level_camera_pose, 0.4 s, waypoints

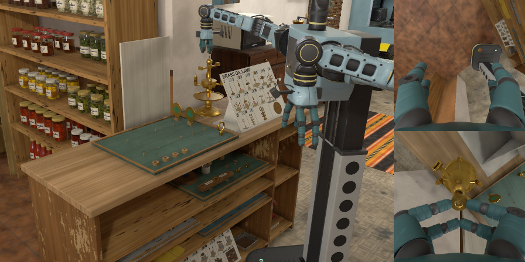R 53 431 2153, 1 100 1, 12 1 -99, 19, tips 19 -18 109, 19 17 108, -19 7 108, -19 -6 108. L 284 416 1046, 0 100 0, -15 0 99, 112, tips 19 66 131, 19 -66 131, -19 -66 131, -19 66 131. Base. Camera 751, 1 37 93, 100 -1 0
R513608788501600501512501401019t500500500i500500500m500500500r500500500 L571604512500600500485500599112t500500500i500500500m500500500r500500500 B500500500

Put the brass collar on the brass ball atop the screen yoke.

R513610789500600501512501401005t500502499i500496498m500499499r500502499
